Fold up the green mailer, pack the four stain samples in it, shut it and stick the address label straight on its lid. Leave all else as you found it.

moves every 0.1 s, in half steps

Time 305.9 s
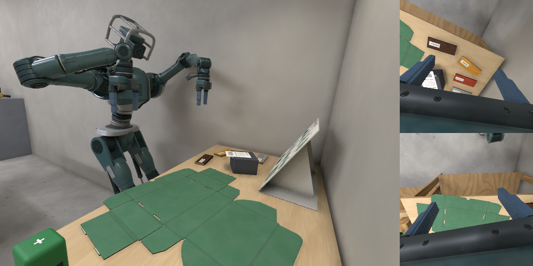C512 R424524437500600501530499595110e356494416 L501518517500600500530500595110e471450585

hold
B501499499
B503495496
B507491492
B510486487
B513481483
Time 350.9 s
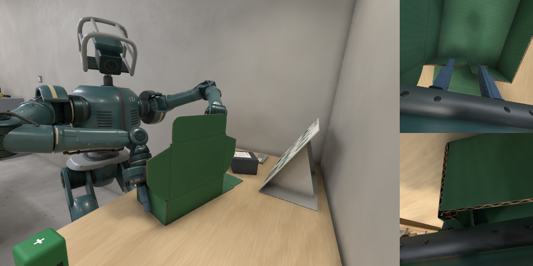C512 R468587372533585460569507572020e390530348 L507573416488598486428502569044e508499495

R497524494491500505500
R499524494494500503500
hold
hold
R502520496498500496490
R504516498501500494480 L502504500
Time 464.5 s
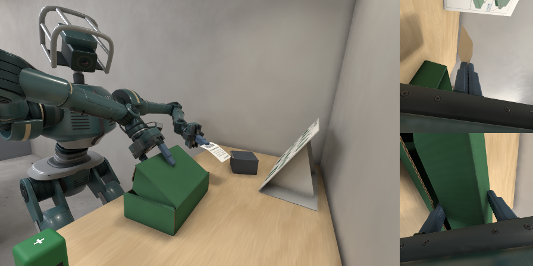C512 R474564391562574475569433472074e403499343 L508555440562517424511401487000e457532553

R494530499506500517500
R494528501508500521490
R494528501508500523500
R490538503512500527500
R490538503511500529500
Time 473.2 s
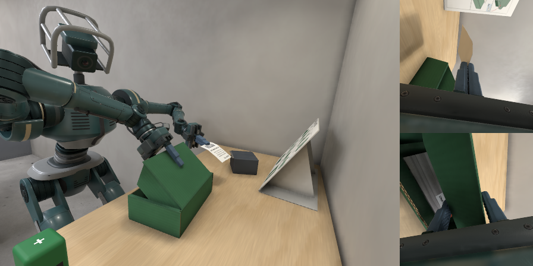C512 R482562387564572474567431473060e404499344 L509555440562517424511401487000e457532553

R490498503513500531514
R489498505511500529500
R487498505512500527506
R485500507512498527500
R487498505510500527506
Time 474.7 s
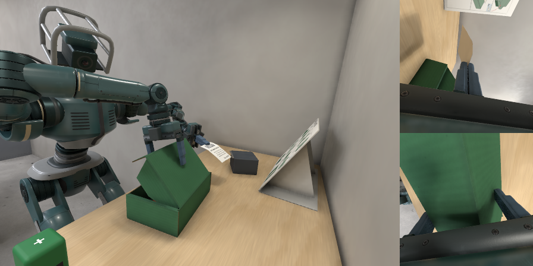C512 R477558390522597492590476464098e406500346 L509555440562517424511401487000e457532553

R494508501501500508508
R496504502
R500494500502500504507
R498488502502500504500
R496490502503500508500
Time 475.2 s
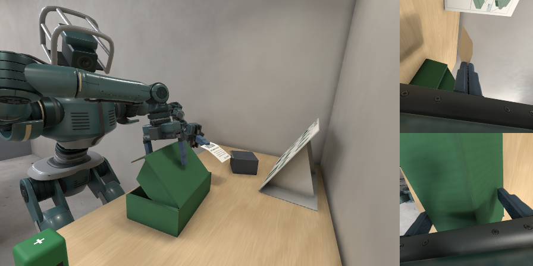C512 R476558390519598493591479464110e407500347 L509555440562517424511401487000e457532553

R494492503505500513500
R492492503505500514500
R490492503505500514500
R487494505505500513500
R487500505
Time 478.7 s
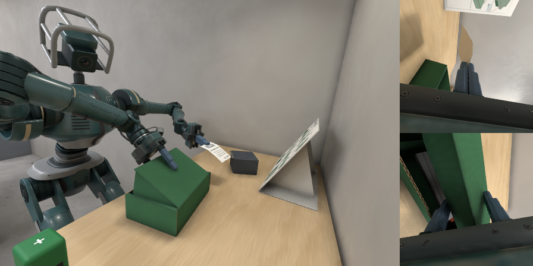C512 R478566389568568473563427475061e405500344 L509555440562517424511401487000e457532553

R504504498497500490500e504500504
hold
R500500500
hold
R500500500500500500500 L500500500
R500502500498500498500
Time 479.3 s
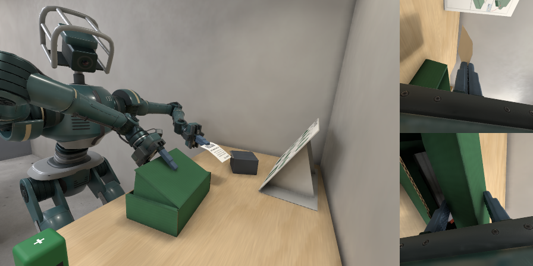C512 R478567389571565472560424476061e405500344 L509555440562517424511402487000e457532553

R500502500497500494497 L500500500
R502504498495500489500
R500506500497500492500
hold
hold
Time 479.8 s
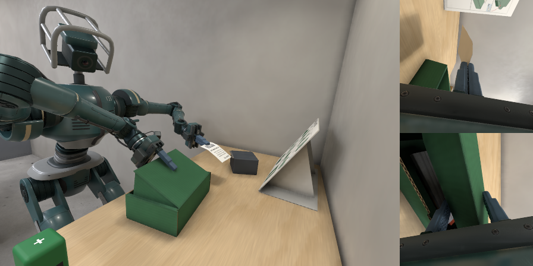C512 R478567389574560470556420478059e406501345 L509555440562517424511401487000e457532553

R500500500500500500500
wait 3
R498502500502500504500
R496504502503500508500
R494504501505498513500
R494506501505498514500
R492508501506500517500
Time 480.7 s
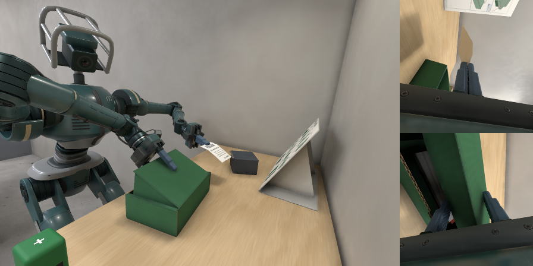C512 R477567389571565473561424477060e405500344 L509555440562517424511401487000e457532553

R492510501506500519500
R494508501508500521500
R494506501508500521500
hold
hold
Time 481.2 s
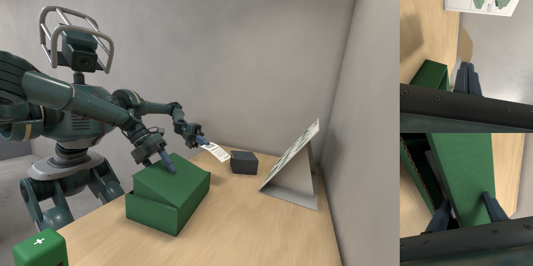C512 R476568390561576477571435473059e404500344 L509555440562517424511401487000e457532553

R500502500
hold
R500502500502500504500
R496502500505500514500
R494500501508502525500
R492500501511502531500
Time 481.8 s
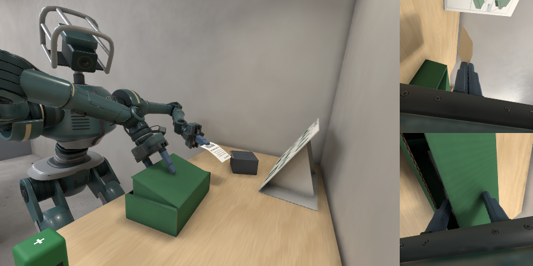C512 R475568390554582479576442470059e404499344 L509555440562517424511401487000e457532553

R492500503513500535504
R492498503515500538500
R492496503514500539505
R489500505514500539500
R489502505515500538506
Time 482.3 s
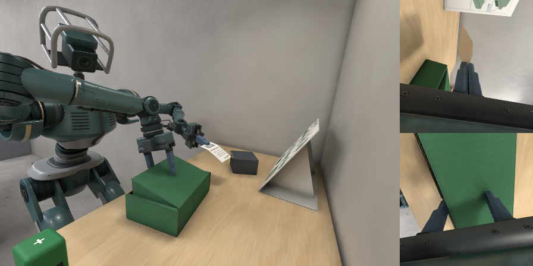C512 R473567391524597490590474464068e406501345 L509555440562517424511401487000e457532553

R487502507513500531500e515512511
R487502505510500527504e513508511
R487508505506500519500e509508507
R490514503503500510503
R490518503
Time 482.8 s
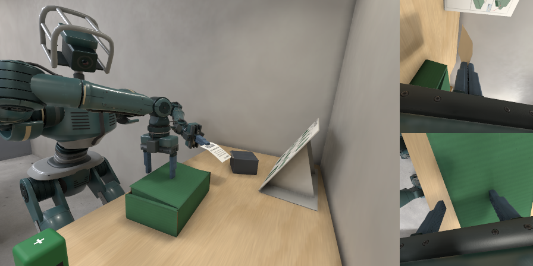C512 R470569392504600499593496463081e409504347 L509555440562517424511401487000e457532553

R492520503500500500500
R494520501500500498500
R496520502
R498514500
R498508500500500500500
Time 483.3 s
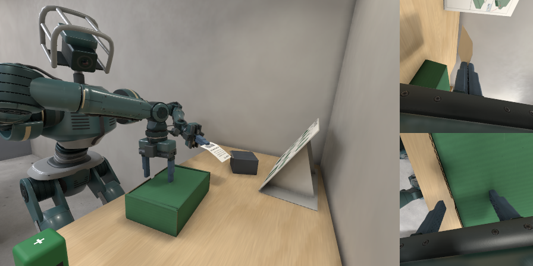C512 R468572393505600498593494463081e409505346 L508555440562517424511401487000e457532553

R500490500
R502470496502500502486
R516454481512500497500
R532452463525500494467
R545456446537500491500
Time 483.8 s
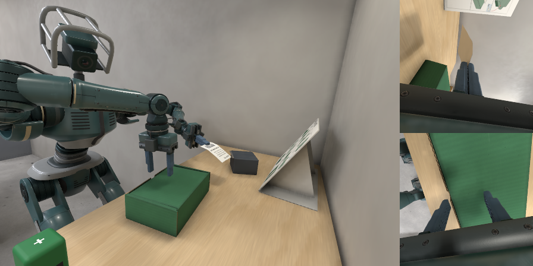C512 R471565389507599507593496463058e405504343 L509555440562517424511401487000e457532553

R554460437543498490464
R556464433545498488500
R554468435541498488500
R534480459527500492500
hold
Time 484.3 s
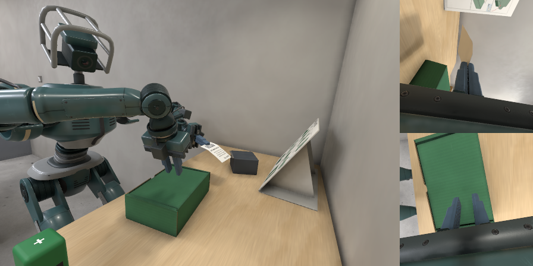C512 R484556373516590541593500463022e401514336 L509555440562517424511402486000e457532553

hold
R500500500
L495500493500498500500
R500500500 L470500457500494502500
L441500418500488502500
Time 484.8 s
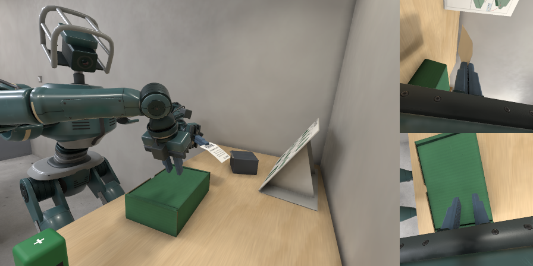C512 R484556373516590541593500463022e401514336 L506555437564517425511402487000e459533551

L425500397500484500500
L421500394500484500500e583550361
L421500396500484502500e571548338
L423500397502484502500e553546322
L425502397502484502500e529546316
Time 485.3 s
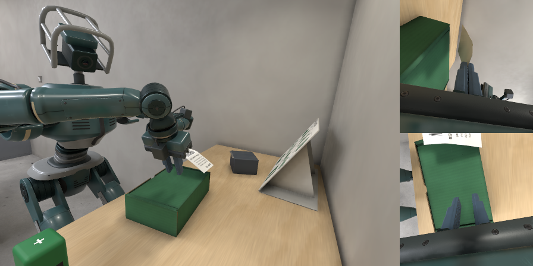C512 R484556373516590541593500463022e401514336 L486555410573518434514402488000e478545514

L425502397500484502500e505540314
L432510409500486500500
L445522427500490500500
L464536456
L482546482
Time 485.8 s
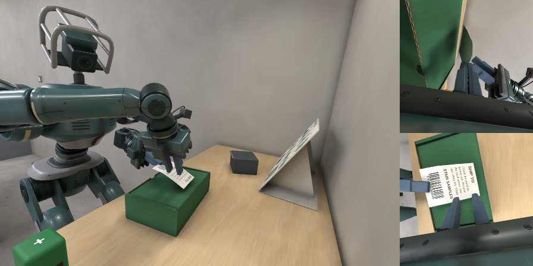C512 R484556373516590541593500463022e401514336 L471559389579519442515402489000e475555478

L492542497502500502500
L494532499
L494526501
L496524502502502502500
L500514502
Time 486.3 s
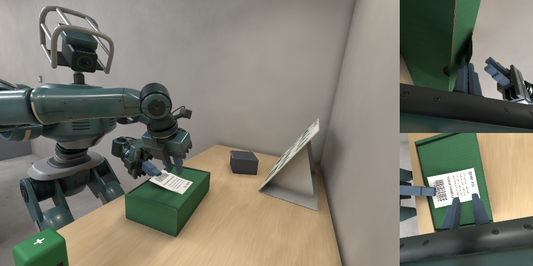C512 R484556373516590541593500463022e401514336 L469568389579521442517402488000e473559479

hold
hold
hold
R505532513
R508562523500498500500
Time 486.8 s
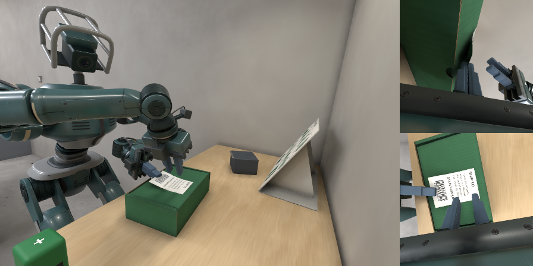C512 R484558374516590541593500463022e402515337 L469569389579521442517402487000e473559479

R508570527
R508554521e509518507
R505538514
R503526506 L500500500500500500510
R502514502 L500496500500500500509
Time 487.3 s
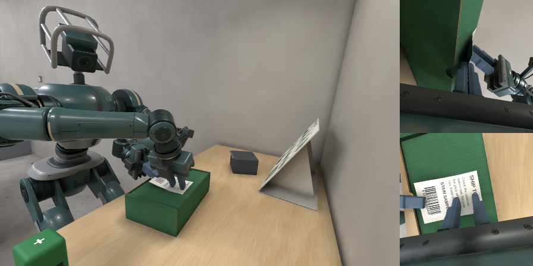C512 R486570378516590541593500464022e404520338 L469569389579521442517402487004e473559479

L498494500500500500512
L498492500e503492494
L498492500e503492494
L498494500e502494496
L500498500
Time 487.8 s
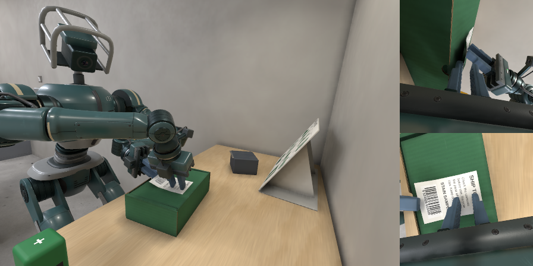C512 R486570379516590541593499464022e404520338 L469567389579521442517402487016e473558478

L498500502
L493500505
L478500516
L467498529500500500507
L488490541498502500500
